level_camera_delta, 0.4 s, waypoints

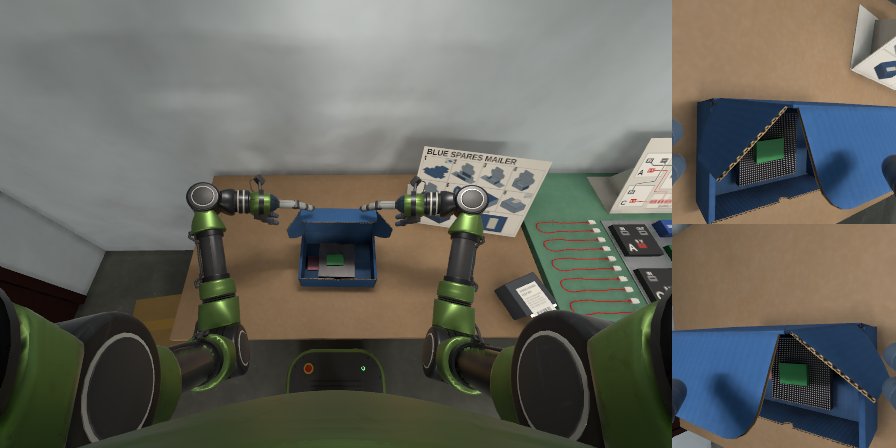R 138 682 423, -55 79 26, 83 56 5, 120, tips 0 -69 146, 12 68 147, -12 68 147. L -132 682 426, 55 79 25, 83 -56 -7, 121, tips 0 70 145, 12 -68 147, -12 -68 147. Base. Head 0 60. Camera 1771, 0 87 50, 100 0 0

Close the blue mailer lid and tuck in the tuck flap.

R483528502518479499485t500506500i500494500m500494500 L520526503518520500486t500490502i500508502m500508502 B500500500
